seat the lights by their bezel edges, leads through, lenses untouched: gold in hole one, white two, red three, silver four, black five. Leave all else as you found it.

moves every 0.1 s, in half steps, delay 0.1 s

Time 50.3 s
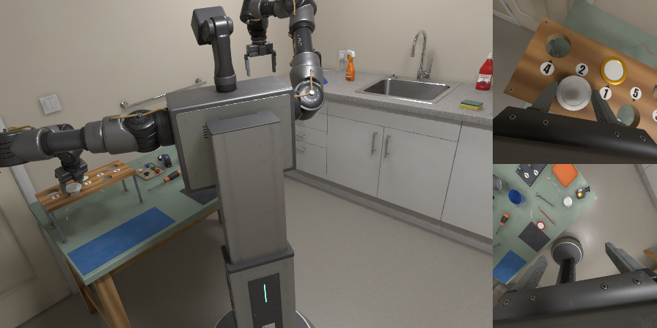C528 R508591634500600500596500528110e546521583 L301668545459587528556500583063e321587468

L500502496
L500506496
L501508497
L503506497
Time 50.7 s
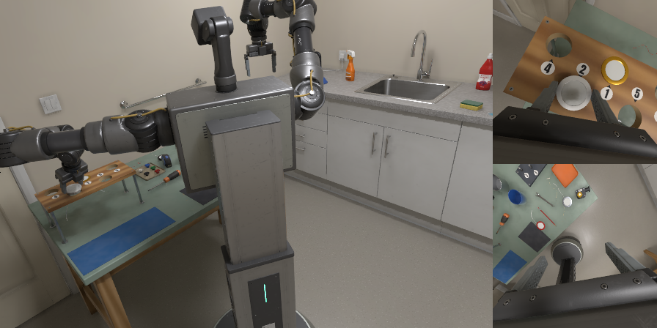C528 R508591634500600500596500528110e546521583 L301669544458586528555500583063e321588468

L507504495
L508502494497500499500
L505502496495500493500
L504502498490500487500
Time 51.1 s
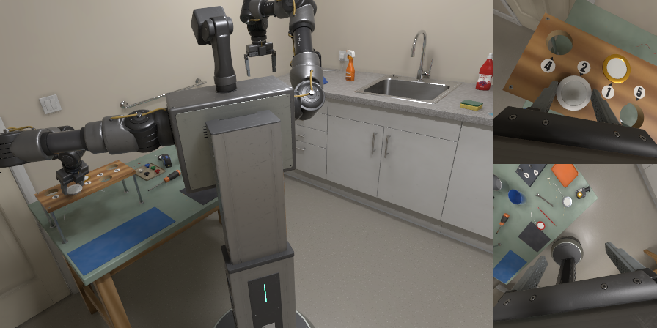C528 R508591634500600500596500528110e546521583 L302670544460588527555500583063e321588468

L504504498488500483500
L504504498490500487500
L504504498494500492500
L504506498498500495500
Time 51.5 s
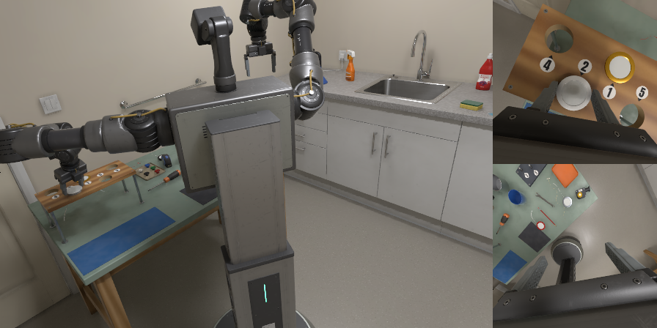C528 R508591634500600500596500528110e546521583 L302671544467592522555500583063e321586472

L502508499
L502508499
hold
hold
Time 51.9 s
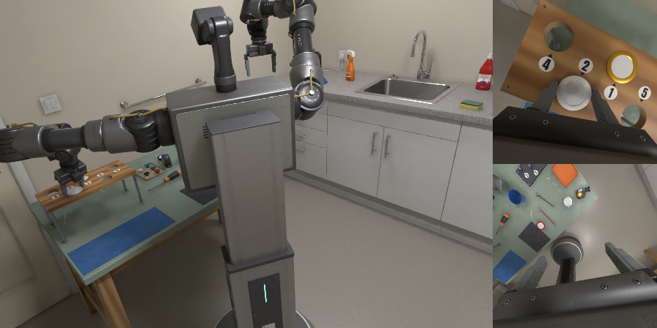C528 R508591634500600500596500528110e546521583 L302672544468592521555500583063e321586472

hold
L502500499500500500512
hold
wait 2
L500498500
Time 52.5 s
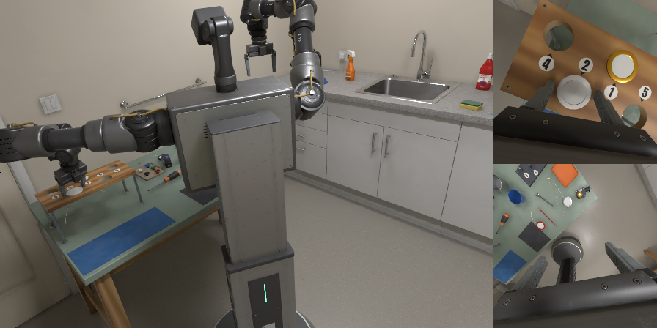C528 R508591634500600500596500528110e546521583 L302672544468592521555500583075e321586472

L502482504500502500500
L504462509500504500504
L516448532499508498500
L530442559497514499500
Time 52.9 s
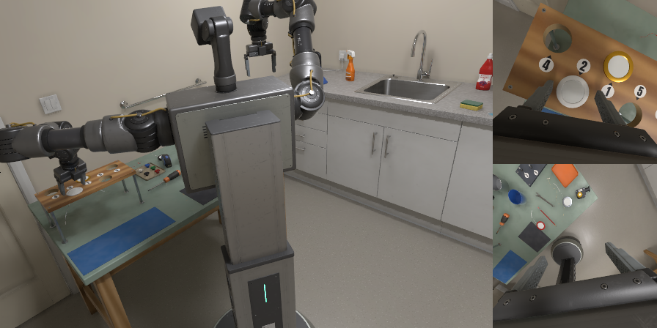C528 R508591634500600500596500528110e546521583 L302667545468592522557500582079e321585473

L545450583497522499500
L554464594497526499503
L560478598499528498500
L566484596498528496500
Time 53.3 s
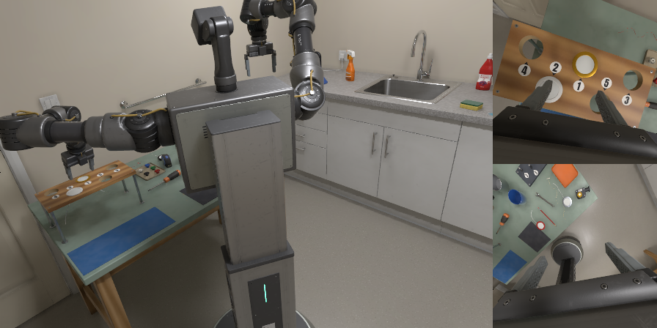C528 R508591635500600500596500528110e546521583 L313658565474593526571500571082e321579489

L572492591498528496500
L577494591497528499500
L582498586497528499500
L585500585499528498500e531482587
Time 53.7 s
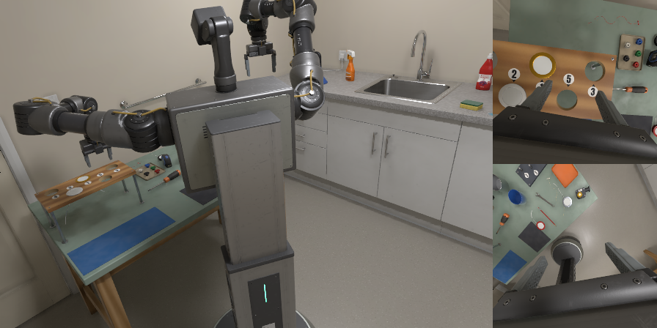C528 R508591634500600500596500528110e546521583 L326657581479594528582501558082e326575507

L589504579499528498500
L589506574499528498500
L594510570497528499500
L596512565497526499500
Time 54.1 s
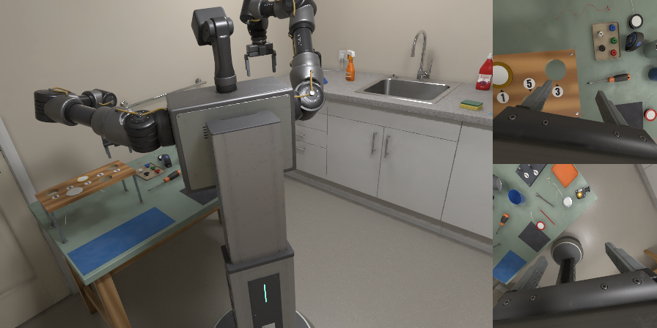C528 R508591634500600500596500528110e546522583 L344658597486594530591500541082e333573525

L599514561497526499500
L602516558499526498500
L604518553499528498500e552504569
L606520547499526498500e559504570
